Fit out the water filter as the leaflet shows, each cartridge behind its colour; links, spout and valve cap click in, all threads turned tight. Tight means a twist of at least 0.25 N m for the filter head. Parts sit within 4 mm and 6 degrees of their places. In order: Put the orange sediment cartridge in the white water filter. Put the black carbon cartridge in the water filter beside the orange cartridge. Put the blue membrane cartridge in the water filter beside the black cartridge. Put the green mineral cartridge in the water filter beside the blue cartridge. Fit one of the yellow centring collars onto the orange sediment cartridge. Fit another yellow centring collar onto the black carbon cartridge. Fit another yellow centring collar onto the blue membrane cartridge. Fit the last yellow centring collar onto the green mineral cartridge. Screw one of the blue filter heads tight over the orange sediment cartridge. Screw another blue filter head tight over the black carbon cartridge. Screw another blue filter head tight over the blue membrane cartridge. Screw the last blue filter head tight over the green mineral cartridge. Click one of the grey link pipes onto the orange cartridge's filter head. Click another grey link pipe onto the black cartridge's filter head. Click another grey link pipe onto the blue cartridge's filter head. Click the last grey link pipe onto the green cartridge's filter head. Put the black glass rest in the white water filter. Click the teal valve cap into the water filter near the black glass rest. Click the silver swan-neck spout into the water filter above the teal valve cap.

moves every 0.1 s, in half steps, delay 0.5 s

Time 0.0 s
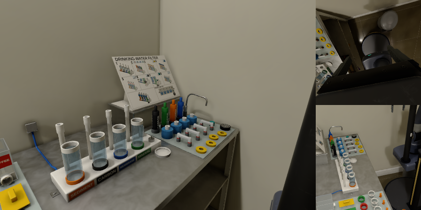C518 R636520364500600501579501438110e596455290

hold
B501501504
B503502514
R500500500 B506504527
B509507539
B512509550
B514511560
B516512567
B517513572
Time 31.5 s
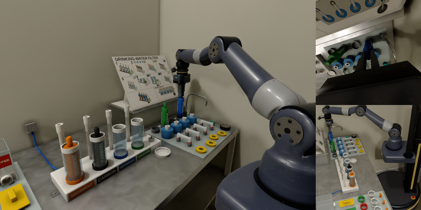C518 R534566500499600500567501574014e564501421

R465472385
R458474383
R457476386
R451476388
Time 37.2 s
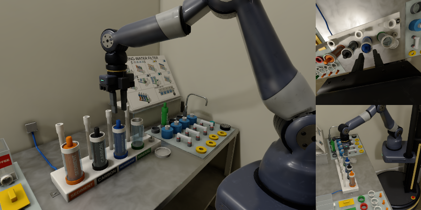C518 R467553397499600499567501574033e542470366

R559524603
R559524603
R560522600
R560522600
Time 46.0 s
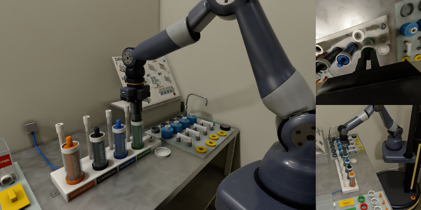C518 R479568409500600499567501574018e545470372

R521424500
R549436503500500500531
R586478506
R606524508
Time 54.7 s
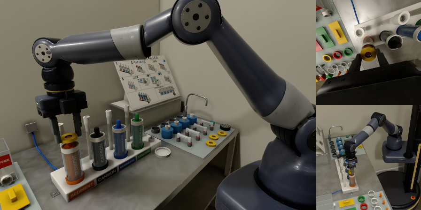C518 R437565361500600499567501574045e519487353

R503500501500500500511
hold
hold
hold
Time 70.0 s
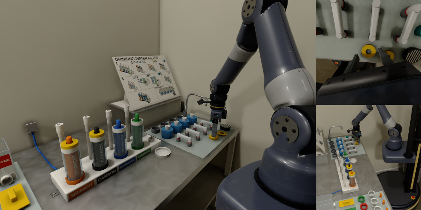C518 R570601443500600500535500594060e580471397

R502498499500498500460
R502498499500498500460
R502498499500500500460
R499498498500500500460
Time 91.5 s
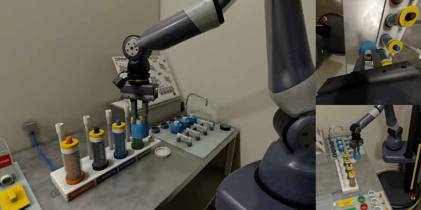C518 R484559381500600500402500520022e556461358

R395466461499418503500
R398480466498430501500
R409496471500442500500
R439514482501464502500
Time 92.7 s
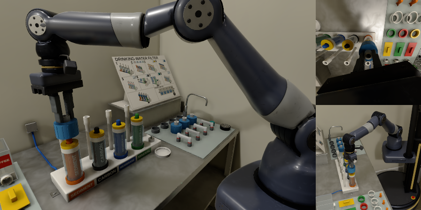C518 R436549361500600499459499409022e521486353

R503532501
R502532499
R502528499
R502518499500504500500
R503510501500528500500
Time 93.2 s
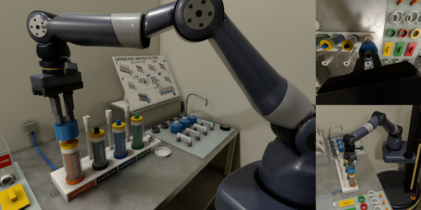C518 R437551361500600499459499409022e521485353

R502502499501556502500
R502500499501584502500
R502500499501602502500
R502500499501612502500
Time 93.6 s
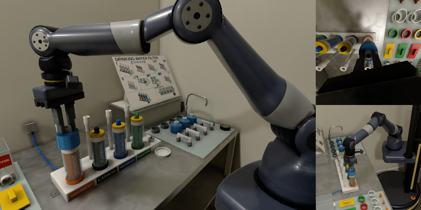C518 R436558361500600499458499409022e520486353

R502500499501614502500
R500500500501614502500
R500500500501612502500
R499500498501612502500
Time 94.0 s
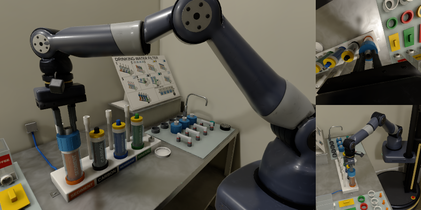C518 R437558361500600499420500439022e520487353

R499500498501614502500
R499500498500612500500
R500500500500610500500
R500500500500612500500
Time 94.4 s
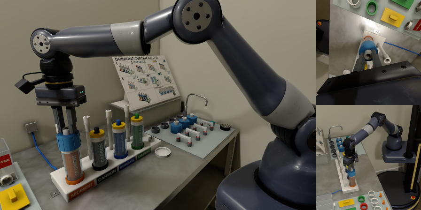C518 R437558361500600499402500520022e520487353

R500500500500612500500
R500500500500612500500
R500500500500612500500
R500500500500612500500
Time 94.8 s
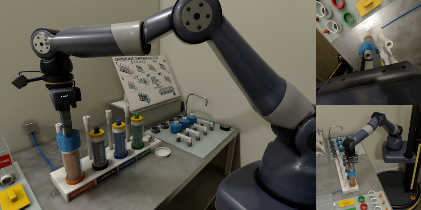C518 R437559361500600499451501587022e520487353

R500500500500612500500
R500500500500614500500
R500500500500614500500
R500500500500614500500
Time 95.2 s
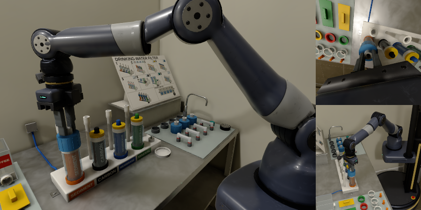C518 R437559361499600499533501594022e520486353

R500500500500612500500
R500500500500612500500
R500500500500614500500
R502500499500614500500
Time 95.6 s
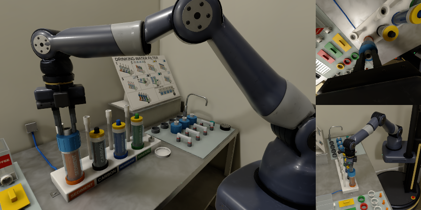C518 R437559361499600499596501527022e520486353

R502500499500608500500
R502500499500592500500
R502500499500570500500
R502500499500540500500
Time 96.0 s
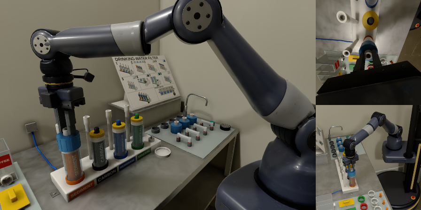C518 R437559361500600499589500454022e520486353

hold
hold
R502500499500472500511
R502500499500440500500
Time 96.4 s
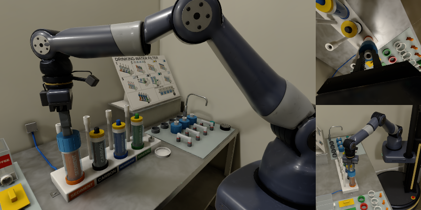C518 R437559361500600500529500404022e520487353

R502500499500412500500
R502498499500394500500
R502498499500384500500
R503498501500382500500
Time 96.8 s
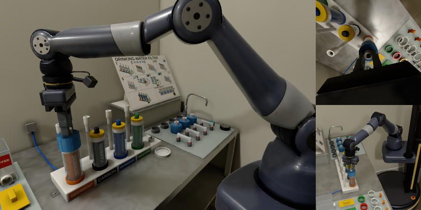C518 R437559361500600500526500403022e520487353

R503498501500384500500
R503498501500382500500
R502498499500380500500
R502498499500382500500
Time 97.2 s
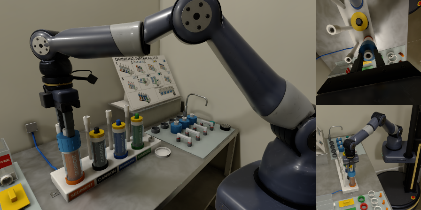C518 R436559361500600500582500443033e520487353

R502498499500382500500
R502498499500382500500
R503498501500382500500
R503498501500382500500
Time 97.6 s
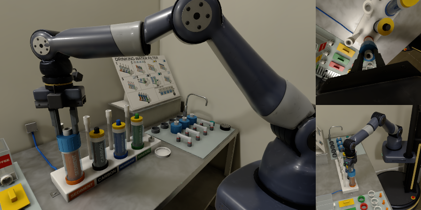C518 R437559361499600500596501528033e520486353

R502498499500382500500
R502498499502384499500
R504498499502384499500
R504498499500382500500
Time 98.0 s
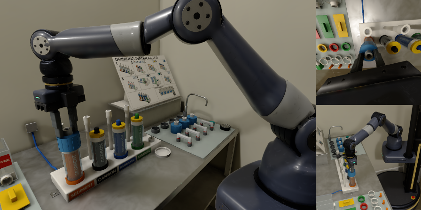C518 R436559361499600499538501593033e520486353

R503498501500382500500
R503500501500382500500
R502500499500382500500
R502498499500388500500
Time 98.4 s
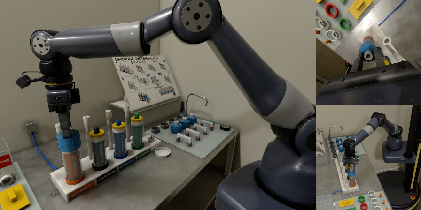C518 R436559361499600500451500587033e520487353

R502498499500406500500
R503498501500432500466
R503498501500488500500
R502498499500544500500
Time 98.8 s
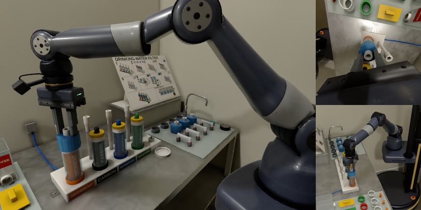C518 R437559361499600499400500504033e520486353

R501498497500584500500
R501498497501608502500
R502498499501616502500
R500498500500620500500
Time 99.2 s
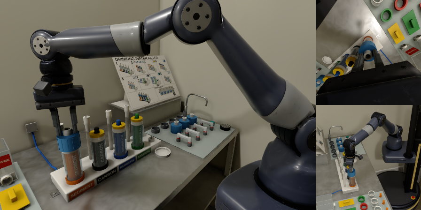C518 R437559361500600499408500461023e520487353

R499498498500620500500
R499498498501618502500
R499498498501618502500
R499498498500618500500
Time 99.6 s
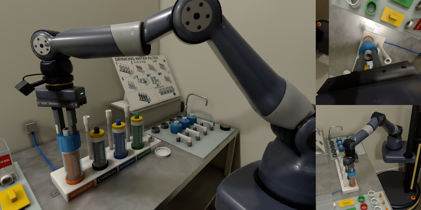C518 R437559361500600499402500521022e520486353

R500498500501618502500
R500498500501618502500
R500498500500618500500
R500498500501620502500
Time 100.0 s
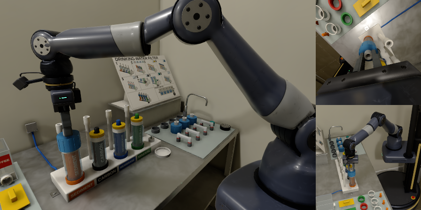C518 R437559361500600499456501590022e520487353

R500498500503618501500
R500498500500618500500
R500498500500618500500
R500498500500618500500
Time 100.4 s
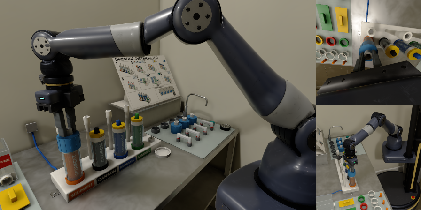C518 R437560361500600499542501591022e520487353

R500498500500618500500
R500498500500618500500
R502498499500618500500
R502498499500614500500
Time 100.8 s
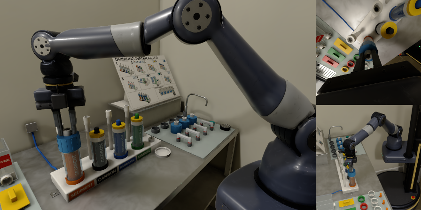C518 R437560361500600499597501523022e520487353

R502498499500596500500
R502498499500572500500
R502498499500540500500
R502498499500514500500
